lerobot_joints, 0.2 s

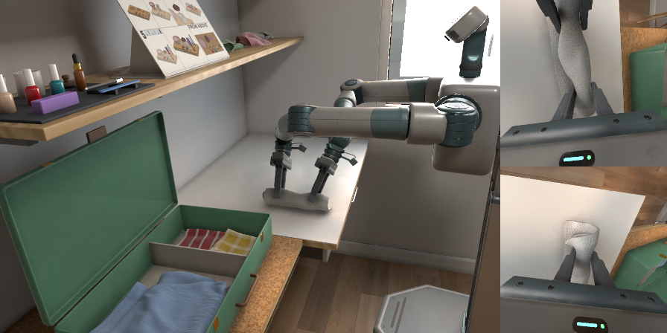R joints 87 9 -110 110 -128 47 -64, 521 172 44, 23 52 -83, -10 86 51, 36. L joints 92 13 -116 74 89 -97 68, 656 192 44, -12 53 -84, -10 83 54, 36. Torso joints 684. Base. Camera 38 1424 738, 48 -79 -38, -87 -49 -7
{"right_j1.pos": 87.4, "right_j2.pos": 9.4, "right_j3.pos": -109.7, "right_j4.pos": 110.4, "right_j5.pos": -127.9, "right_j6.pos": 47.0, "right_j7.pos": -64.3, "right_grip.pos": 28, "left_j1.pos": 91.6, "left_j2.pos": 12.6, "left_j3.pos": -116.0, "left_j4.pos": 74.2, "left_j5.pos": 88.9, "left_j6.pos": -97.2, "left_j7.pos": 68.4, "left_grip.pos": 28, "t1.pos": 684.3, "forward.pos": 0.0, "left.pos": 0.0, "turn_left.pos": 0.0}

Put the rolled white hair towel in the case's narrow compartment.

{"right_j1.pos": 84.1, "right_j2.pos": 12.6, "right_j3.pos": -108.2, "right_j4.pos": 111.6, "right_j5.pos": -133.3, "right_j6.pos": 43.0, "right_j7.pos": -62.8, "right_grip.pos": 28, "left_j1.pos": 90.9, "left_j2.pos": 8.7, "left_j3.pos": -118.4, "left_j4.pos": 70.2, "left_j5.pos": 88.4, "left_j6.pos": -101.5, "left_j7.pos": 68.4, "left_grip.pos": 28, "t1.pos": 683.9, "forward.pos": -0.1, "left.pos": 0.0, "turn_left.pos": 0.0}
